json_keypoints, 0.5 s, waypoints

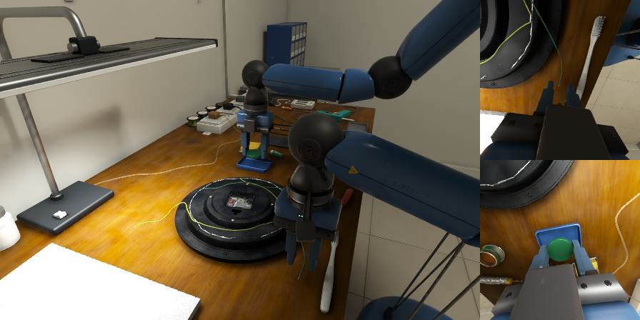R 610 -136 47, 0 1 -100, 100 -1 0, 48. L 382 212 40, 0 0 -100, -100 2 0, 26. Camera 319 601 428, 37 -81 -46, -91 -41 -2
{"right": {"points": [609.9, -137.0, 167.3, 576.0, -135.9, 47.2, 644.4, -136.6, 47.4]}, "left": {"points": [382.3, 212.4, 159.6, 359.1, 212.6, 39.7, 405.1, 211.8, 39.6]}}

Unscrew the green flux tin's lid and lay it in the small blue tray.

{"right": {"points": [610.8, -136.1, 139.9, 581.7, -135.6, 19.9, 640.2, -136.1, 20.0]}, "left": {"points": [382.7, 212.4, 159.5, 359.5, 212.6, 39.6, 405.4, 211.8, 39.5]}}
